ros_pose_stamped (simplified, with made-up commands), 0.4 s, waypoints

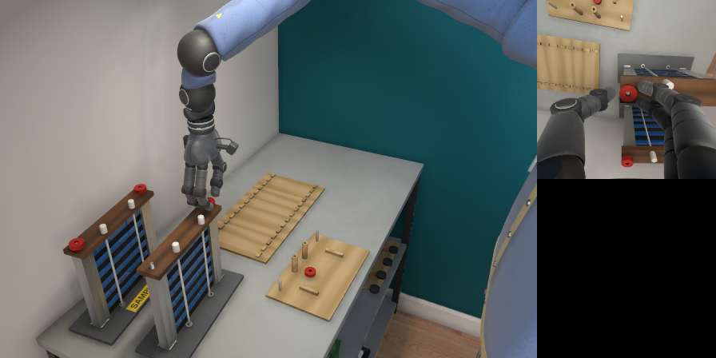R 807 -135 282, -1 0 -100, -7 100 0, 35, tips 0 -29 177, 15 28 178, -15 28 178. Base. Camera 218 637 907, 41 -75 -52, -88 -47 -2
pose: {position: {x: 0.8073, y: -0.1351, z: 0.2820}, orientation: {x: 0.035, y: -0.999, z: 0.000, w: 0.005}}
gripper: {position: 0.0351}
thumb: {thumb_x: 0.0000, thumb_y: -0.0293, thumb_z: 0.1768}
index: {index_x: 0.0152, index_y: 0.0284, index_z: 0.1781}
middle: {middle_x: -0.0152, middle_y: 0.0282, middle_z: 0.1779}
base: {forward: 0.0000, left: 0.0000, turn_left: 0.000}

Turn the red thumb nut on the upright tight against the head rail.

pose: {position: {x: 0.8103, y: -0.1337, z: 0.2830}, orientation: {x: 0.433, y: -0.902, z: 0.000, w: 0.003}}
gripper: {position: 0.0346}
thumb: {thumb_x: 0.0000, thumb_y: -0.0294, thumb_z: 0.1767}
index: {index_x: 0.0152, index_y: 0.0277, index_z: 0.1781}
middle: {middle_x: -0.0152, middle_y: 0.0284, middle_z: 0.1779}
